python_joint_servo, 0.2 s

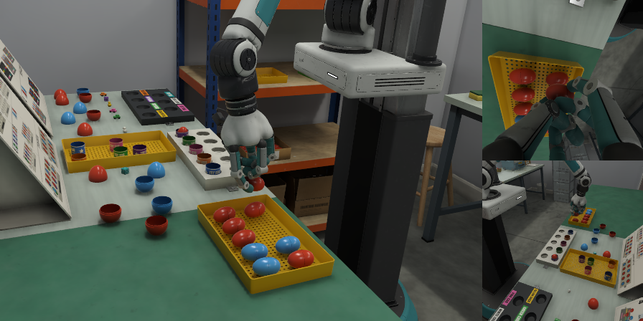R joints -38 44 95 15 48 -115, 458 375 85, -20 8 -98, -77 60 21, 20, tips 0 29 98, 22 -6 148, 5 -12 115, -6 -11 115, -22 -6 148. Torso joints 714. Camera 815 1249 527, -32 -86 -39, -94 33 5
arm.servo_j([-0.666, 0.760, 1.658, 0.257, 0.844, -1.999])
arm.gripper.move(0.020)
arm.move_thumb(0.000, 0.029, 0.098)
arm.move_index(0.022, -0.006, 0.148)
arm.move_middle(0.005, -0.012, 0.115)
arm.move_ring(-0.006, -0.011, 0.115)
arm.move_little(-0.022, -0.006, 0.148)
torso.move(0.714)

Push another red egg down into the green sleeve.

arm.servo_j([-0.630, 0.699, 1.759, 0.123, 0.795, -1.884])
arm.gripper.move(0.022)
arm.move_thumb(0.000, 0.028, 0.100)
arm.move_index(0.005, -0.006, 0.141)
arm.move_middle(-0.008, -0.013, 0.102)
arm.move_ring(0.008, -0.013, 0.103)
arm.move_little(-0.004, -0.004, 0.139)
